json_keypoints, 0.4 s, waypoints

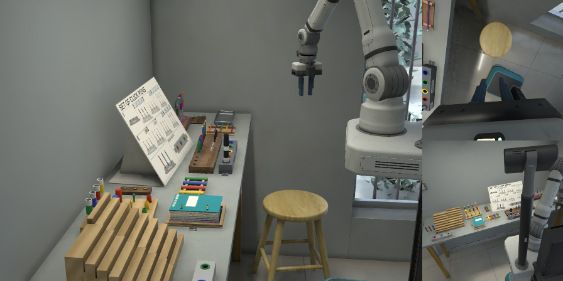R 337 -348 991, 1 0 -100, -86 -50 0, 28. Base. Camera 190 1880 1531, 22 -92 -32, -97 -23 0
{"arm": {"points": [336.7, -347.9, 1111.3, 358.0, -336.4, 991.3, 316.8, -360.3, 991.2]}, "base": [0.0, 0.0, 0.000]}

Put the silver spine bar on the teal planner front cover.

{"arm": {"points": [337.1, -348.8, 1111.4, 357.9, -336.5, 991.4, 316.6, -360.3, 991.3]}, "base": [84.4, 0.2, 0.019]}
